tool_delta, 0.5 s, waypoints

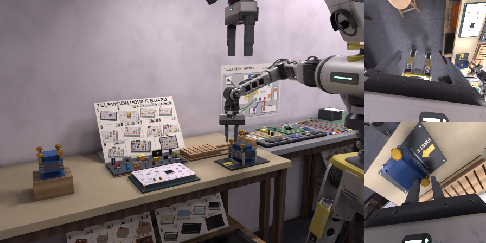R 217 386 1343, 0 100 0, -100 0 2, 28. L 152 -3 834, 0 100 0, -19 0 98, 110. Base. Camera 489, 0 22 98, 100 2 0

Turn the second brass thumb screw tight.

R501500501501500360500 L500500500
